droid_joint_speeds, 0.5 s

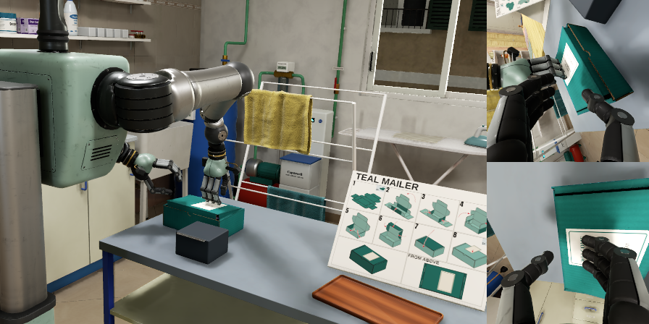R joints 98 7 -126 67 -53 11 -24, 673 -66 109, 19 4 -98, -98 4 -19, 45, tips 0 -32 145, 23 30 147, 0 30 146, -23 31 147. L joints 27 44 -41 112 -40 -16 54, 559 45 158, 46 -72 -52, -27 44 -86, 42, tips 0 31 145, 23 -30 147, 0 -28 146, -23 -29 147. Torso joints 836. Base. Camera -708 -870 639, 86 44 -25, 47 -88 5

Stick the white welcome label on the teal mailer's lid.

[0.03, 0.00, 0.01, 0.15, -0.05, -0.12, 0.09, 0.64, 0.000, 0.000, 0.000, 0.000, 0.000, 0.000, 0.000, 0.000, 0.000, 0.000, 0.000, 0.000, 0.42, 0.03, -0.05, -0.43, -0.54, 0.56, -0.22, 0.68, 0.000, 0.000, 0.000, 0.000, 0.000, 0.000, 0.000, 0.000, 0.000, 0.000, 0.000, 0.000, 0.000, 0.000, 0.000, 0.000]
